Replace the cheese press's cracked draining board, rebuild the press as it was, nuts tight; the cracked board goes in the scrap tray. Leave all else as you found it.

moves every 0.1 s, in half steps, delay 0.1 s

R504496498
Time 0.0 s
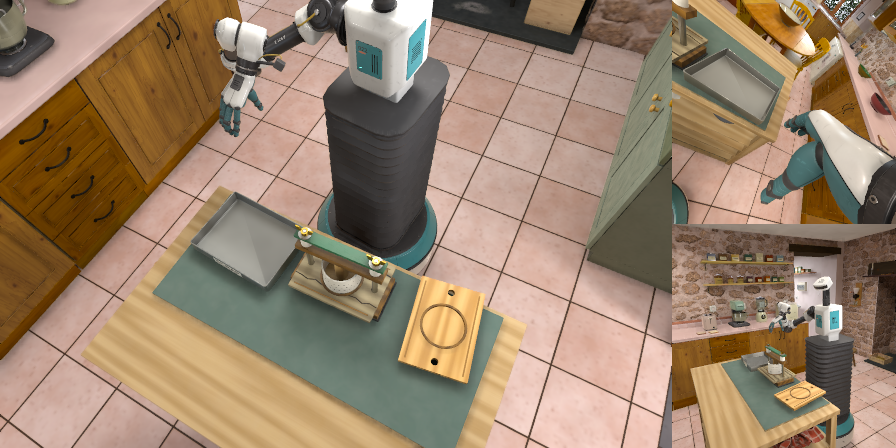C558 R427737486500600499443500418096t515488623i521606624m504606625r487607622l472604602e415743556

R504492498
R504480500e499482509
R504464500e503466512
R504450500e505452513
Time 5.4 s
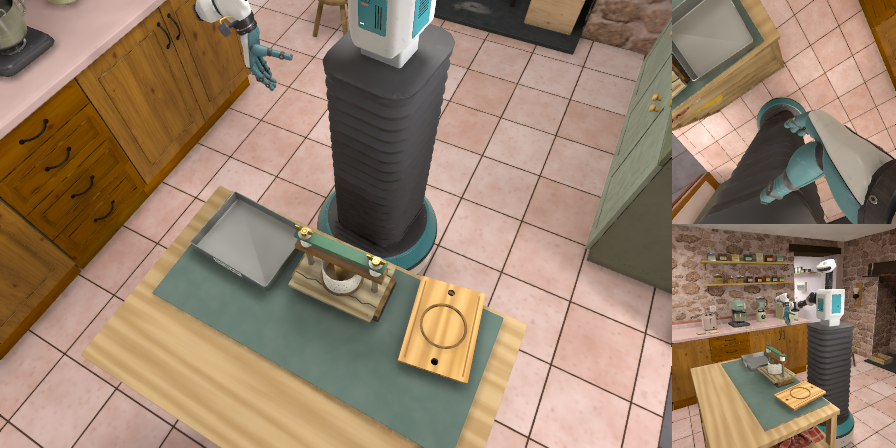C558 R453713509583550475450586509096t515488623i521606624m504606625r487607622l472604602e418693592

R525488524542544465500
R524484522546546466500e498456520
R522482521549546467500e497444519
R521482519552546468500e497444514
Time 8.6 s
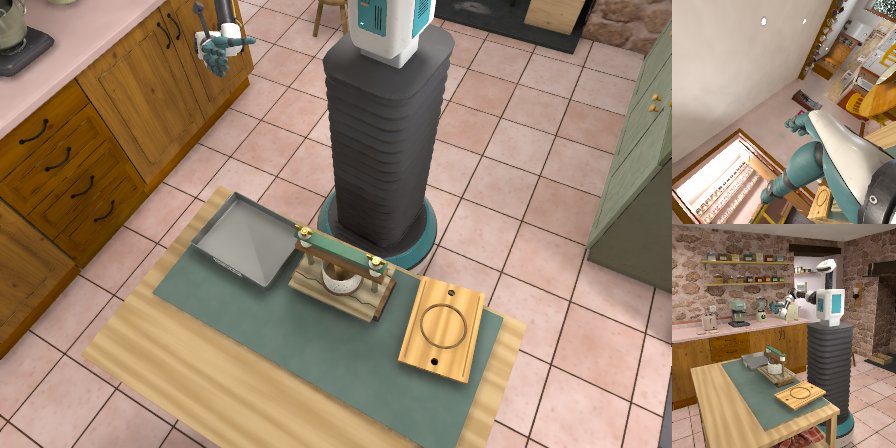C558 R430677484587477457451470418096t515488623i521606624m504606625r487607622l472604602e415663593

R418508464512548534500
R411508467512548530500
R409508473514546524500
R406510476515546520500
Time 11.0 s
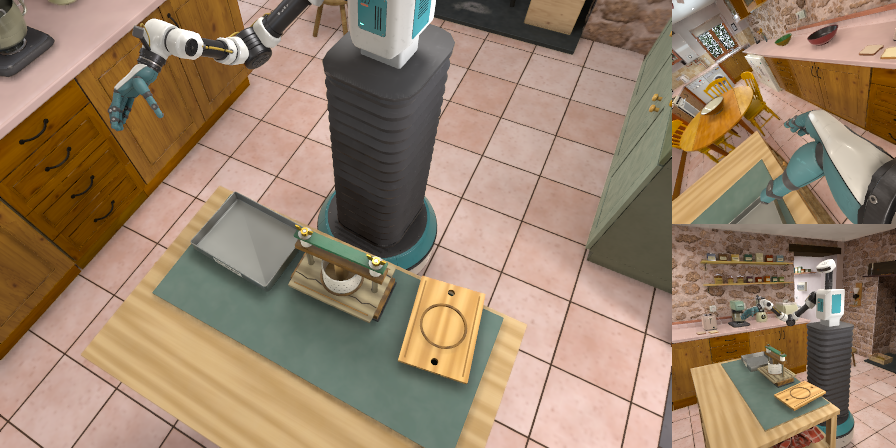C558 R368705454522557421403515484096t515488623i521606624m504606625r487607622l472604602e428723544

R513526473529506503500
R502530484527510508500
R497530493526512511500
R495530498525512514500
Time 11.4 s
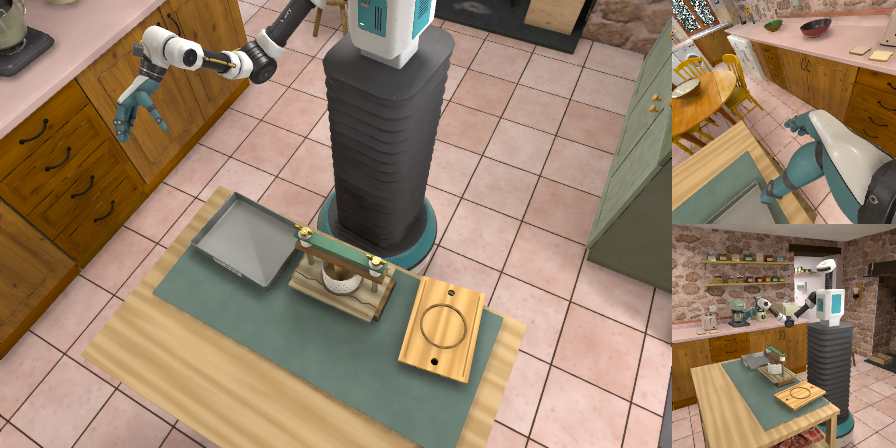C558 R368712451514572432401513493096t515488623i521606624m504606625r487607622l472604602e434724529

R496528500523512514500
R498526501523512514500
R501522502525510514500
R505520502524510512500
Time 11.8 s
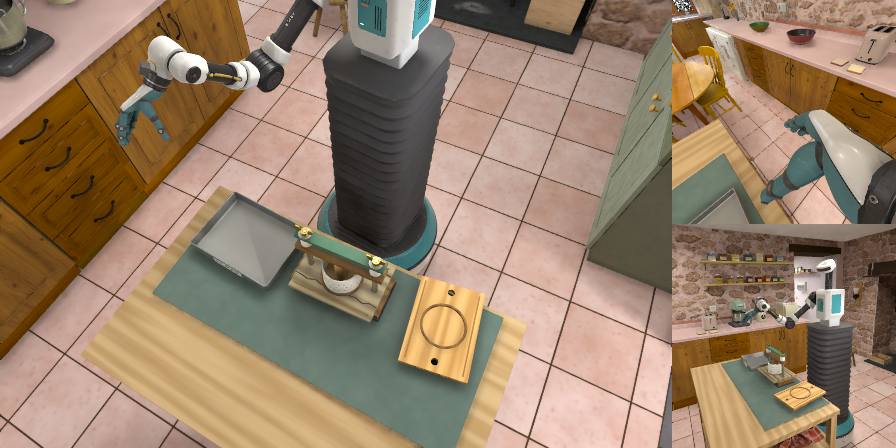C558 R367717452504582442400505501096t515488623i521606624m504606625r487607622l472604602e439725522

R508518503524508512500
R510516504524508512500
R512512504522506512500
R513510501522506511500
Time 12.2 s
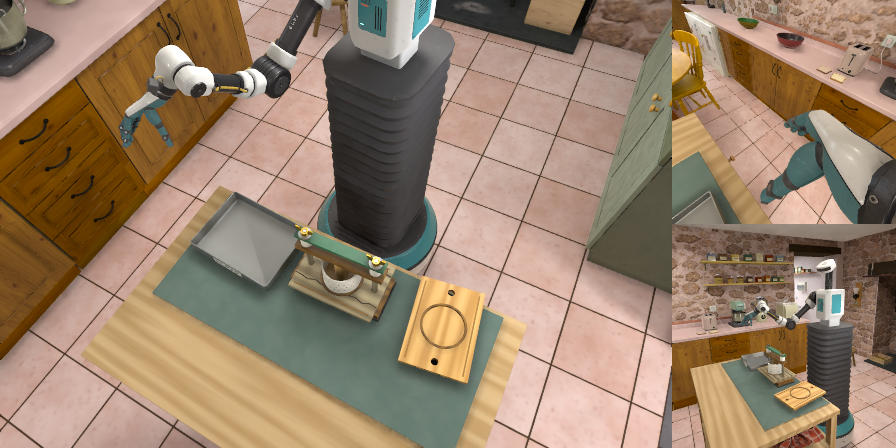C558 R367721453494590456400497506096t515488623i521606624m504606625r487607622l472604602e445725516

R513508501521506509500
R516504502521506509500
R516502502521504509500
R518502501521504509500
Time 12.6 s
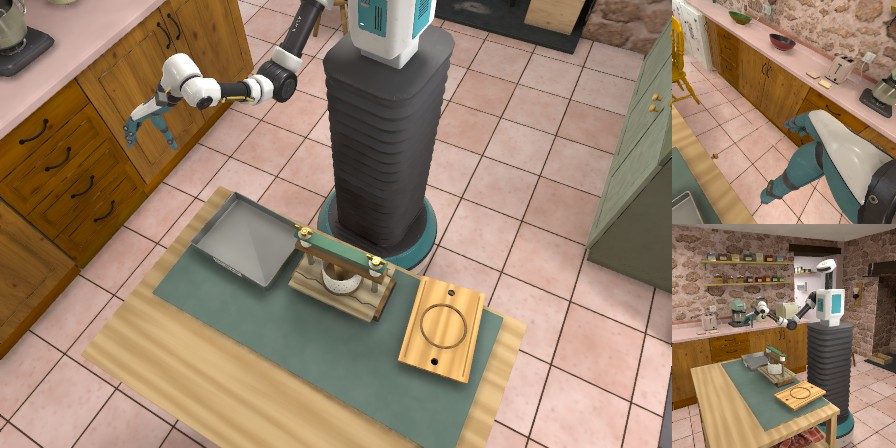C558 R369723454487594470401490509096t515488623i521606624m504606625r487607622l472604602e450725511

R518500501518504508500
R518498501518504506500
R518496501518502506500
R517496499516502507500
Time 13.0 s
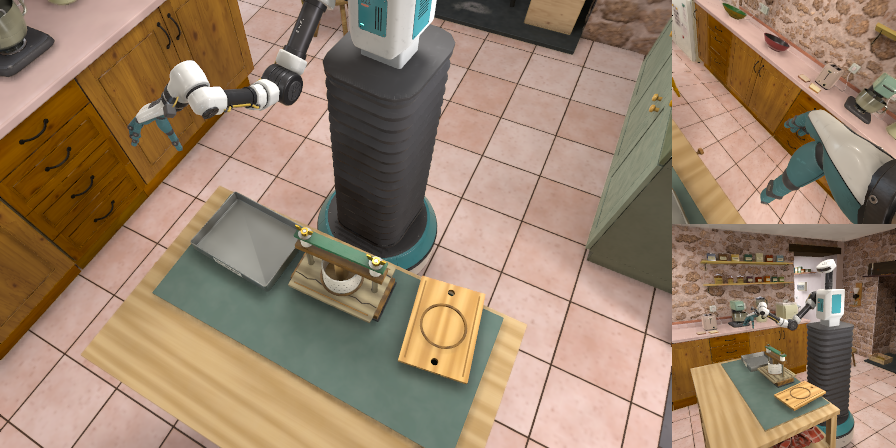C558 R373724454482597483402483509096t515488623i521606624m504606625r487607622l472604602e453725507

R517496499514502507500
R517494499513502505500
R517492499513502505500
R515492500512502504500
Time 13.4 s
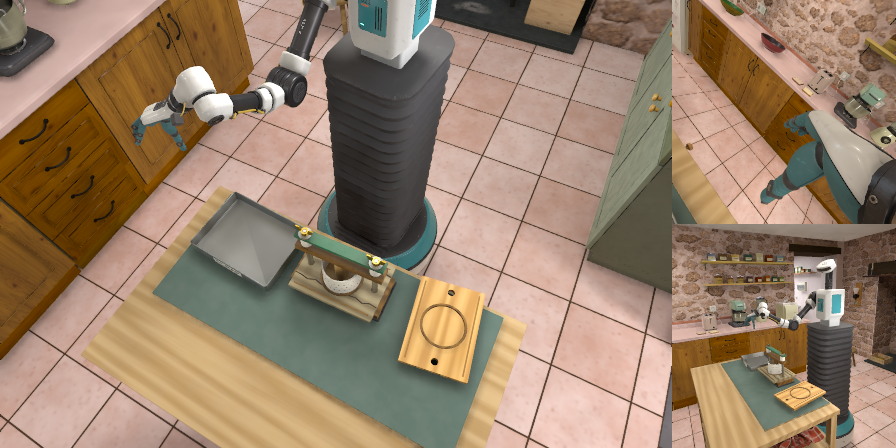C558 R375723454478597493403479509096t515488623i521606624m504606625r487607622l472604602e457724505

R515494500510502504500
R513494501508502503500
R511494500508500503500
R511494500508500503500
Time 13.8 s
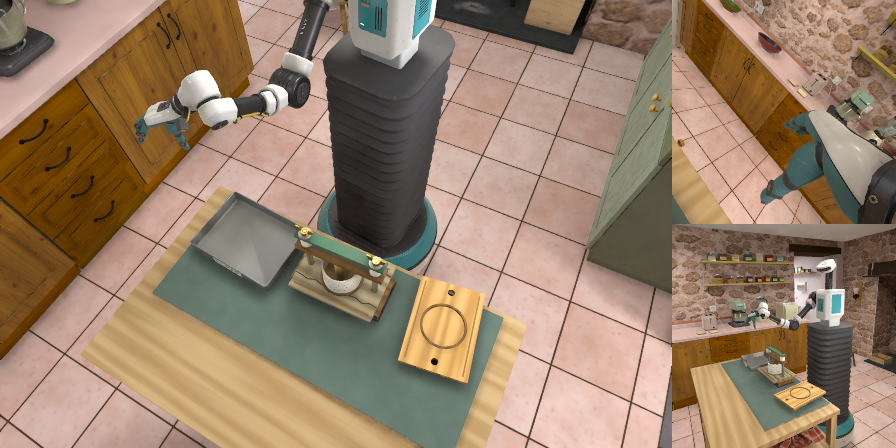C558 R377723455476597498403476509096t515488623i521606624m504606625r487607622l472604602e459724503

R511494500
R509494501505500502500
R507494501
hold
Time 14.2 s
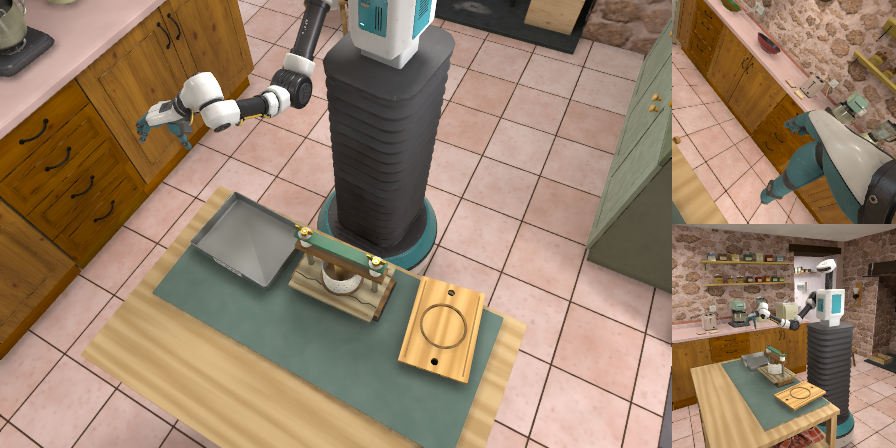C558 R378722455475597502404475508096t515488623i521606624m504606625r487607622l472604602e460724502

R504496500
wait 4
R506494500
R507492501
hold
hold
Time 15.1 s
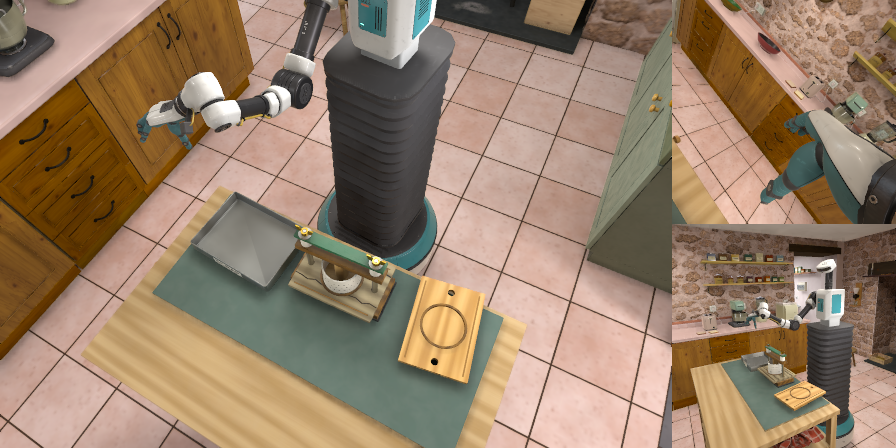C558 R378722455475597502404475508096t515488623i521606624m504606625r487607622l472604602e460724502

hold
R503482501497502503500
R504466505490502508500
R506446508483502511500
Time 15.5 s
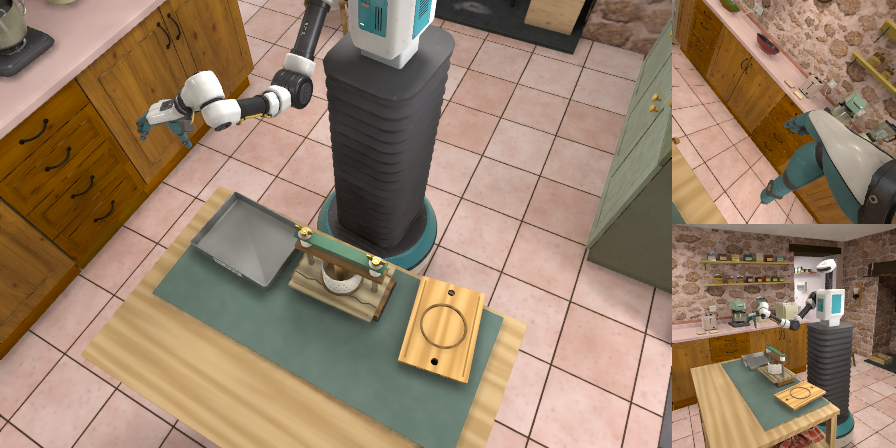C558 R378718455472596498405472510096t515488623i521606624m504606625r487607622l472604602e461724502

R507442512479502513500
R506444510481502512500
R506458508487502510500
R504476505
